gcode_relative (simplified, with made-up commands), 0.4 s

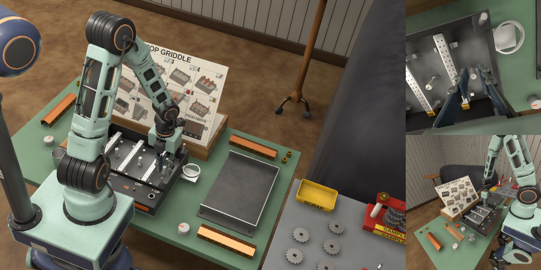R 344 -92 64, 0 0 -100, -4 -100 0, 24. Base. Camera -599 -496 1241, 69 20 -70, 35 -93 8

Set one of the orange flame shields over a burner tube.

G91 G1 X2.9 Y-4.3 Z45.2 A0.0 B-0.1 C2.0 S24.1
